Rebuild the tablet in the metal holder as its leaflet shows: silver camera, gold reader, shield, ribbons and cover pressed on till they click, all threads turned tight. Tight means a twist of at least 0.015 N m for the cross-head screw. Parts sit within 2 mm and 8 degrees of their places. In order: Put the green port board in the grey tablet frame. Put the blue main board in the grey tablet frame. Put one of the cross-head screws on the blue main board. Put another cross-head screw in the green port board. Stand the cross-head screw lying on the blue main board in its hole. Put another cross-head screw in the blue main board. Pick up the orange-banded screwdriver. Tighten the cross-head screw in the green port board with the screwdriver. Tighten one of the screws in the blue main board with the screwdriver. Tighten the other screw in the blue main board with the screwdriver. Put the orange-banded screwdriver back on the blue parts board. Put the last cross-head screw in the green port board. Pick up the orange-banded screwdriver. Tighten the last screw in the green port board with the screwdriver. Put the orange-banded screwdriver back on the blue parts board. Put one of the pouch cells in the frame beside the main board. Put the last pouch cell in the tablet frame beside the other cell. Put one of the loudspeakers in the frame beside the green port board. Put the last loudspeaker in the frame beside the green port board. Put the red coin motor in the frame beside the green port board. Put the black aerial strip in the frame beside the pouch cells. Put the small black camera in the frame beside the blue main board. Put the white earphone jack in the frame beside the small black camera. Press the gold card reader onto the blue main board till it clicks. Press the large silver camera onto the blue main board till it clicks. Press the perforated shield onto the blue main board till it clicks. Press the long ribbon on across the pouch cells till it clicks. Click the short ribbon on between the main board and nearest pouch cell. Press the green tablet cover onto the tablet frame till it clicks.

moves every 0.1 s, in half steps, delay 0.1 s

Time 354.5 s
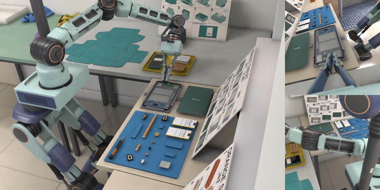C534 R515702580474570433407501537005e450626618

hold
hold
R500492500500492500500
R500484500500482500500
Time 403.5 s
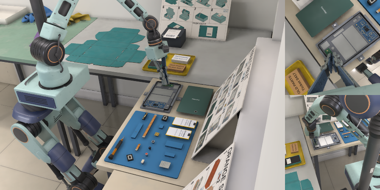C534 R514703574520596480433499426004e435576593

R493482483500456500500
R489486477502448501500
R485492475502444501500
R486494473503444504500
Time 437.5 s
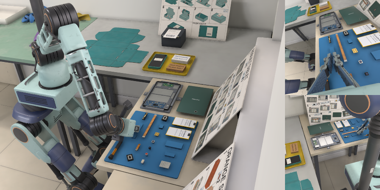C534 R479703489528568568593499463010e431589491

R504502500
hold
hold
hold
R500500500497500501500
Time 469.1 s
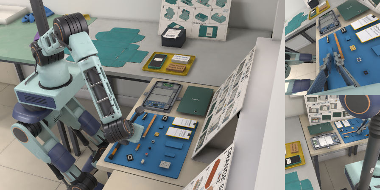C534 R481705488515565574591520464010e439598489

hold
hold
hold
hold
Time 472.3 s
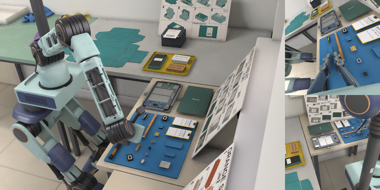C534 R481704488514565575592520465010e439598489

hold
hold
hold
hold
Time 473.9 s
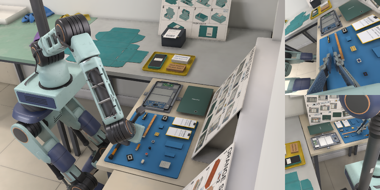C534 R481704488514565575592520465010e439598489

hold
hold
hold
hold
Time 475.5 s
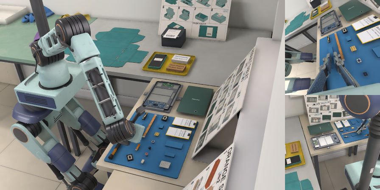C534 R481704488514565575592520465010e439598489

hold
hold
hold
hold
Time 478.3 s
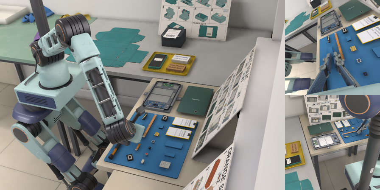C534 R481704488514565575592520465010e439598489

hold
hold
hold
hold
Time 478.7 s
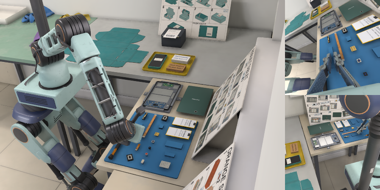C534 R481704488514565575592520465010e439598489

hold
hold
hold
hold
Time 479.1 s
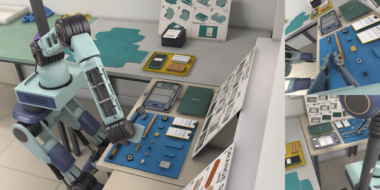C534 R481704488514565575592520466010e439598489

R499500502497500501500
hold
hold
hold
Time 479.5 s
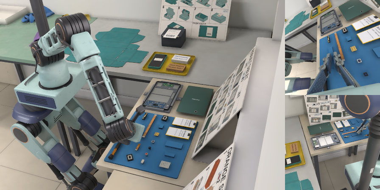C534 R481704488514566574592520465010e439597490

hold
hold
hold
hold
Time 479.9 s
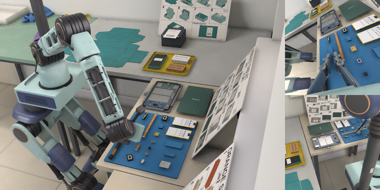C534 R481704488514566574592520465010e439597490

hold
hold
hold
hold
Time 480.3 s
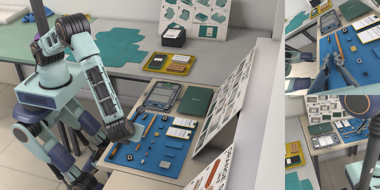C534 R481704488514566574592520465010e439597490

hold
hold
hold
hold
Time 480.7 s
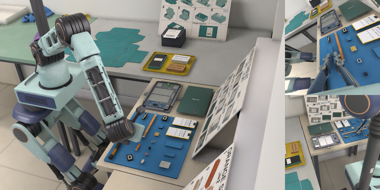C534 R481704488514566574592520465010e439597490

hold
hold
hold
hold
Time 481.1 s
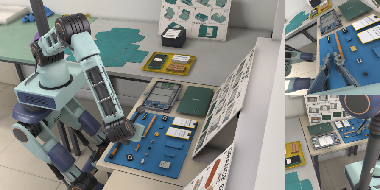C534 R481704488514566574592520465010e439597490

hold
hold
hold
hold
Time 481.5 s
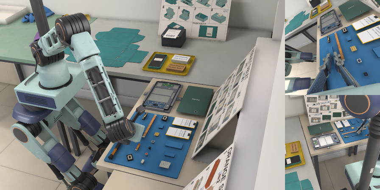C534 R481704488514566574592520465010e439597490

R501500503
R501498503497500501500
R499498502
hold
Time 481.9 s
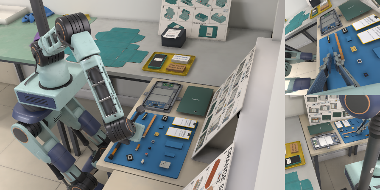C534 R481704489514567573592520465010e439596491

hold
hold
hold
hold
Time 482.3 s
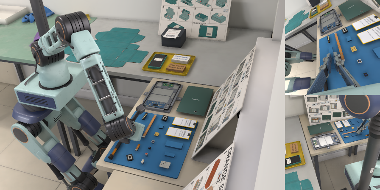C534 R481704489514567573592520465010e439596491

hold
hold
hold
hold
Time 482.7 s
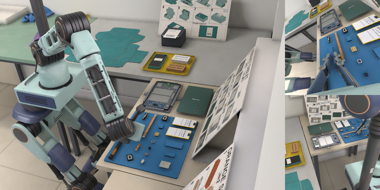C534 R481704489514567573592520465010e439596491

hold
hold
hold
hold
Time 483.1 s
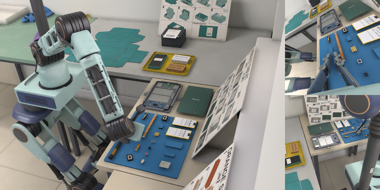C534 R481704489514567573592520465010e439596491

hold
hold
hold
hold
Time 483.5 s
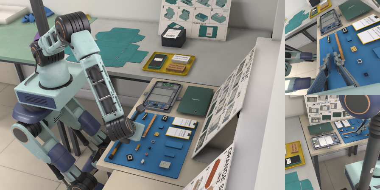C534 R481704489514567573592520465010e439596491

hold
hold
hold
hold
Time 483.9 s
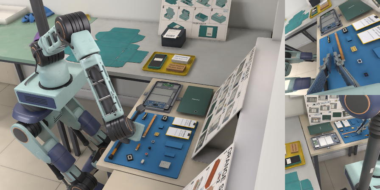C534 R481704489514567573592520465010e439596491

hold
hold
hold
hold
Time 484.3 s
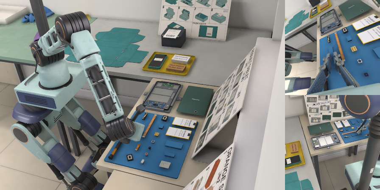C534 R481704489513567573592520465010e439596491

hold
hold
hold
hold
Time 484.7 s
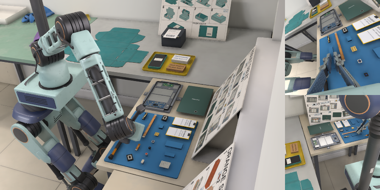C534 R481704489513567573592520465010e439596491

hold
hold
hold
hold
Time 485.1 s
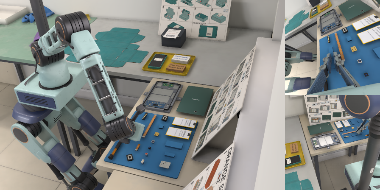C534 R481704489513567573592520465010e439596491

R500496500
R500492500500500500520
R500490500
R500490500498500499500
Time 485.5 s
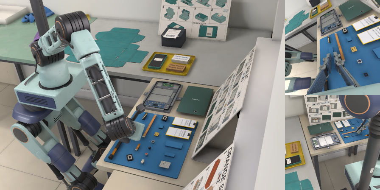C534 R481703489514567573592520465017e438595491

R499494502487500500500
R496496503473500500500
R496498503467502499500
R497498501465502499500
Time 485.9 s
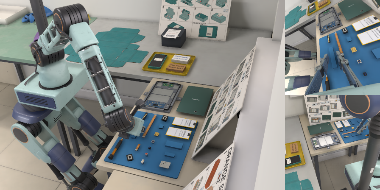C534 R480702489514576564591515462030e437586499

R497498501464500500500
R495498502466500501500
R495498502467502499500
R497498501469502500500
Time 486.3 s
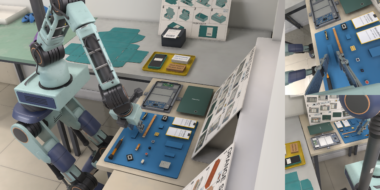C534 R479702489515590542591504459030e433574511

R499504502479500501500
R499510502
R500510500
R500504500
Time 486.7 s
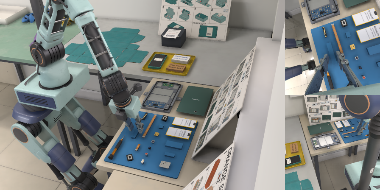C534 R479703490515594530591499458030e433572515

hold
hold
R500504500
R502508501
R502510501
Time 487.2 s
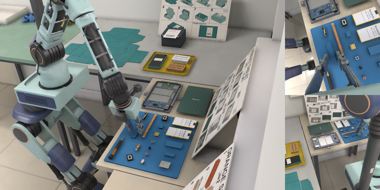C534 R479704490515594530591499458030e433573515

R500508500
R498504499
R497502496
R498500495
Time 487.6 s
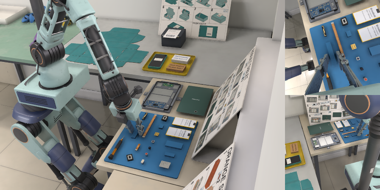C534 R479705490515594531591499458030e434573514

R497500492
R496500494
R496500494
R495500491
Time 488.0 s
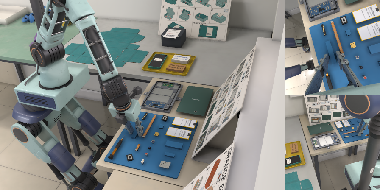C534 R479705488515594531591499458030e433573513

R495502491
R497500492
R497500492
hold
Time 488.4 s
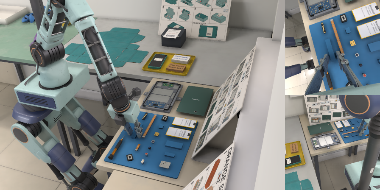C534 R478705486515594530591499458030e433574512

hold
hold
hold
hold
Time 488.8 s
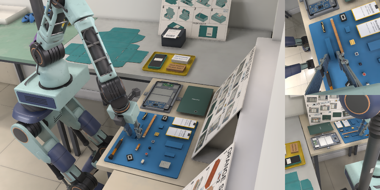C534 R478705486515594531591499458030e433574512

hold
hold
hold
hold
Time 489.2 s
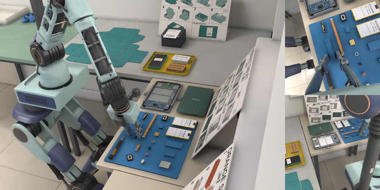C534 R478705486515594530591499458030e433574512

hold
hold
hold
hold
